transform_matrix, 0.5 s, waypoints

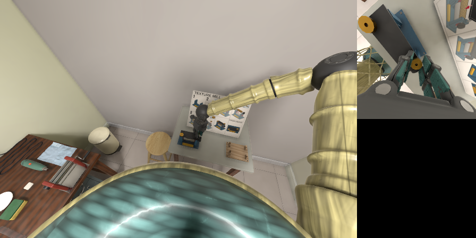R 602 -11 119, 0 0 -100, 66 -75 0, 24. Camera 124 17 862, 60 15 -78, 24 -97 0
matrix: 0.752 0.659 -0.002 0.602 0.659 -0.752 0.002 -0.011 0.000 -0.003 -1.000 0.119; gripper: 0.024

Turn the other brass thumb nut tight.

matrix: 0.964 0.266 -0.001 0.601 0.266 -0.964 0.003 -0.011 0.000 -0.003 -1.000 0.118; gripper: 0.016
